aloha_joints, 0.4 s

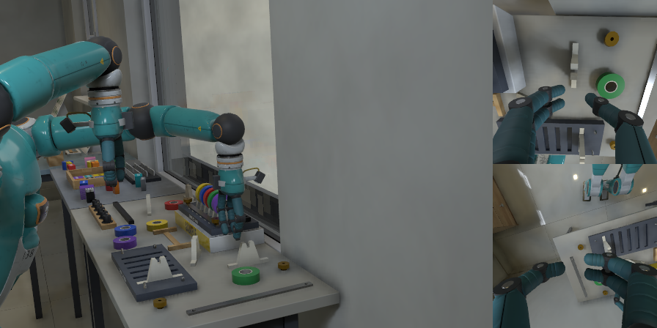R joints 154 97 -90 128 124 -99 -26, 357 -256 263, 0 0 -100, 0 100 0, 25, tips 0 -22 130, 12 20 130, -12 20 130. L joints 127 22 -84 52 -79 88 -22, 597 -57 91, -1 1 -100, 21 -98 -1, 30, tips 0 24 146, 12 -23 147, -12 -23 147. Torso joints 346. Base. Camera 450 -1346 487, 14 97 -18, 99 -15 -6
[2.209, 0.382, -1.466, 0.899, -1.380, 1.543, -0.377, 0.23, 0.000, 0.024, 0.146, 0.012, -0.023, 0.147, -0.012, -0.023, 0.147, 2.680, 1.693, -1.568, 2.232, 2.173, -1.731, -0.453, 0.20, 0.000, -0.022, 0.130, 0.012, 0.020, 0.130, -0.012, 0.020, 0.130, 0.346, 0.000, 0.000, 0.000]

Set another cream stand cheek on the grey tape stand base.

[2.196, 0.318, -1.471, 0.689, -1.391, 1.549, -0.528, 0.24, 0.000, 0.024, 0.146, 0.012, -0.023, 0.147, -0.012, -0.023, 0.147, 2.680, 1.693, -1.568, 2.232, 2.173, -1.731, -0.453, 0.20, 0.000, -0.022, 0.130, 0.012, 0.020, 0.131, -0.012, 0.020, 0.131, 0.346, 0.000, 0.000, 0.000]
